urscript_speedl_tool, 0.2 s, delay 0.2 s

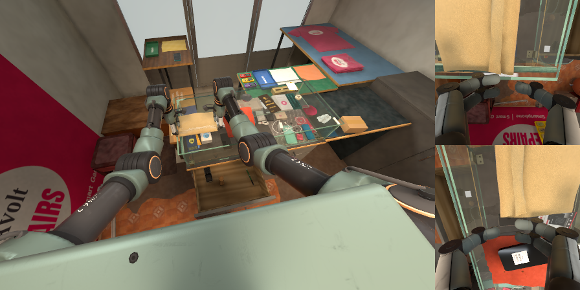R 2 622 522, -8 100 -2, -18 1 98, 22, tips 0 -20 129, 12 19 130, -12 19 130. L -217 621 480, 8 100 1, 19 -1 -98, 22, tips 0 20 129, 12 -19 131, -12 -19 130. Base. Camera 998, 0 85 52, 100 0 0

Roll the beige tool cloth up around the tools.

speedl(in_tool([0.002, 0.000, -0.001, 0.00, 0.00, 0.00]), a=5) # right
rq_move(210) # right
set_thumb([0.000, 0.000, 0.000]) # right
set_index([0.000, 0.000, 0.000]) # right
set_middle([0.000, 0.000, 0.000]) # right
speedl(in_tool([-0.001, 0.000, -0.001, 0.00, 0.00, 0.00]), a=5) # left
rq_move(210) # left
set_thumb([0.000, 0.000, 0.000]) # left
set_index([0.000, 0.000, 0.000]) # left
set_middle([0.000, 0.000, 0.000]) # left
set_base([0.203, 0.011, -0.02])
